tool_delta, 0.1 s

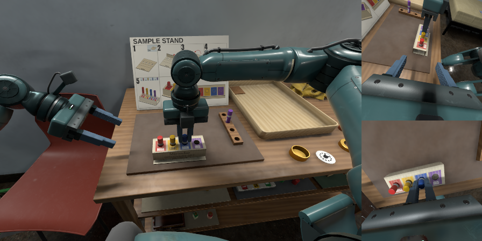R 12 332 318, 1 100 0, 100 -1 10, 15. L -178 284 293, 80 60 8, 11 -2 -99, 75. Base. Head -18 40. Camera 409, 0 64 77, 100 0 0

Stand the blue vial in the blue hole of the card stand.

R500500501500500500512 L500500500 B500500500 E501500
